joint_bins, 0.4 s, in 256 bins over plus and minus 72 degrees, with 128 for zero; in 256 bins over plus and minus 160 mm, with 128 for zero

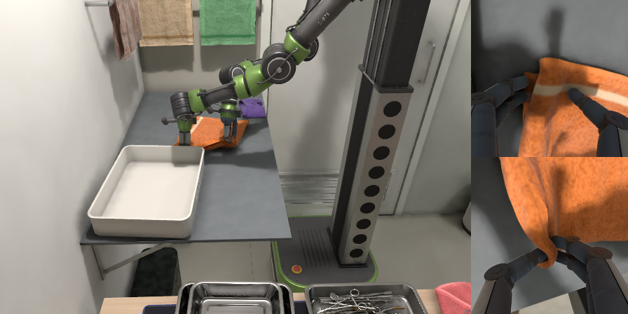R joints -35 10 79 24 -64 135, 457 87 56, -2 -9 -100, -26 -96 9, 1, tips 0 -7 140, 12 10 144, -12 11 145. L joints -6 31 39 51 -70 77, 625 68 23, 5 -13 -99, 0 -99 13, 54, tips 0 34 145, 12 -36 147, -12 -38 146. Torso joints 845. Base. Camera 466 1296 781, -2 -83 -56, -100 3 -1

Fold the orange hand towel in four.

128 128 128 128 128 128 0 128 128 128 128 128 128 128 128 128 129 128 126 134 128 123 86 128 123 128 128 135 128 128 122 128 128 128 128 128
